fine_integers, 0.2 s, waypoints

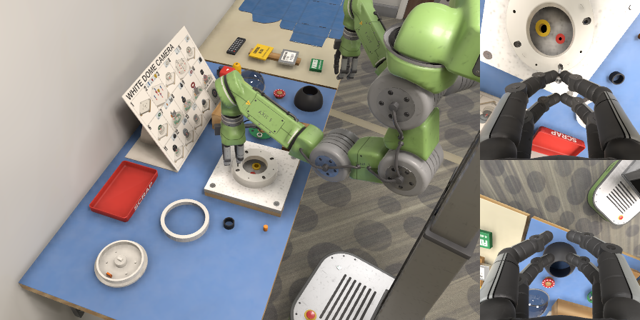R 404 -387 130, 0 1 -100, -64 77 1, 17, tips 18 -17 147, 18 17 146, -18 16 146, -18 -16 146. L 485 179 119, 0 0 -100, -68 74 0, 0, tips 18 6 147, 18 -10 147, -18 -6 146, -18 8 146. Base. Camera -27 900 1042, 38 -57 -72, -82 -57 2
40352,-38665,13028,-10645,29545,114,1742,1842,-1671,14697,1842,1671,14638,-1842,1609,14618,-1842,-1638,14627,48501,17872,11873,11420,-29223,32,22,1848,641,14693,1842,-982,14701,-1842,-558,14606,-1842,781,14599,0,0,0

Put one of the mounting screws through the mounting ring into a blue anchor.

40354,-38676,13020,-10645,29544,123,1795,1842,-1669,14701,1842,1680,14633,-1842,1564,14633,-1842,-1618,14623,48494,18113,11227,11388,-29256,-12,0,1847,328,14544,1842,-521,14544,-1842,-305,14491,-1842,550,14502,-1,-1,0
